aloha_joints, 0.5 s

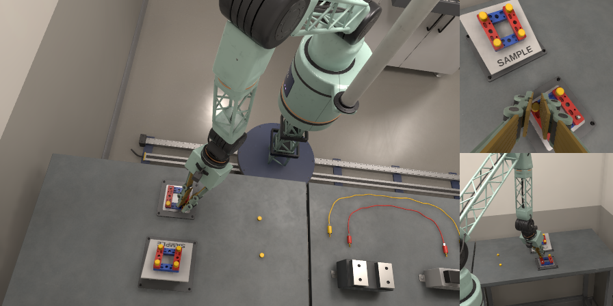R joints -51 53 131 0 -35 0, 495 568 66, 33 40 -86, 77 -64 0, 15. Torso joints 347. Base. Camera 443 903 1226, -7 -43 -90, -99 -8 12
[-0.886, 0.928, 2.280, 0.003, -0.605, 0.001, 0.08, 0.347, 0.000, 0.000, 0.000]

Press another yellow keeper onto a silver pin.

[-0.886, 0.927, 2.275, 0.003, -0.591, 0.002, 0.00, 0.346, 0.000, 0.000, 0.000]
